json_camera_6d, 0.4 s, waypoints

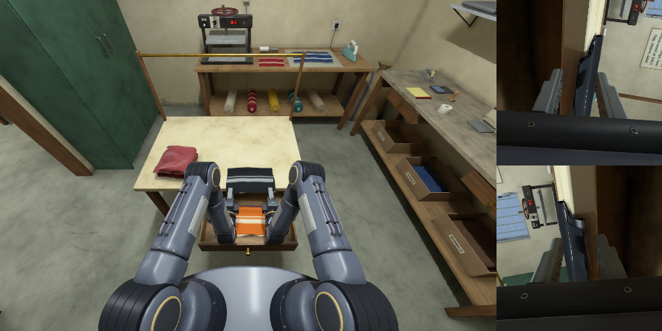R 109 139 932, 0 -65 76, 0 76 65, 37. L -88 140 932, 0 -64 76, 0 -76 -64, 36. Base. Head 0 50. Camera 1603, 0 -64 -77
{"right": {"position": [0.109, 0.139, 0.932], "rotation": [1.000, 0.002, 0.001, -0.002, 0.764, 0.645], "gripper": 0.037}, "left": {"position": [-0.088, 0.140, 0.932], "rotation": [-1.000, -0.001, 0.003, -0.001, -0.765, -0.644], "gripper": 0.036}, "base": [0.000, 0.000, 0.000], "head": [0.000, 0.872]}

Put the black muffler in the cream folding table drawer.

{"right": {"position": [0.109, 0.123, 0.938], "rotation": [1.000, 0.002, 0.001, -0.002, 0.765, 0.644], "gripper": 0.031}, "left": {"position": [-0.088, 0.124, 0.938], "rotation": [-1.000, -0.001, 0.003, -0.001, -0.766, -0.643], "gripper": 0.031}, "base": [0.000, 0.000, 0.000], "head": [0.002, 0.871]}
